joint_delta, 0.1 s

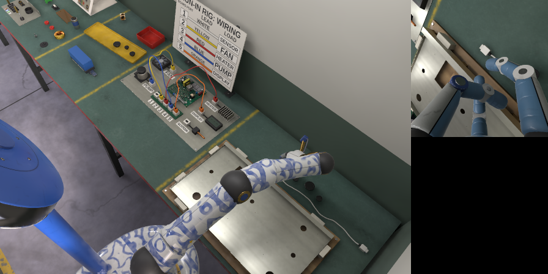R joints 4 60 -22 53 56 82 54, 687 1 936, 9 58 -81, 10 -81 -57, 29, tips 0 29 103, 17 9 147, -17 9 147. Torso joints 522. Base. Camera 14 -293 2118, 38 41 -83, 73 -68 0

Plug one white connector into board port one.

R500554509450507516571499t500500500i500500500m500500500 B500500500
